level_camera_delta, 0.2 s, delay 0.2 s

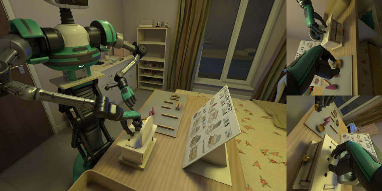R -45 449 499, 32 94 -13, 58 -8 81, 24, tips 15 27 124, 23 66 125, 6 66 125, -10 41 66, -21 39 59. L -76 477 742, 42 91 -4, -17 12 98, 10, tips 15 -30 124, 15 -64 125, 7 -45 62, -10 -42 56, -22 -41 51. Base. Camera 575, 0 46 89, 100 1 0

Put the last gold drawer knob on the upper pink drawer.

R497509499501500501508t507492502i501500500m500500500r500500500l500500500 L468497455500514466490t501489497i502511497m500500500r500500500l501500500
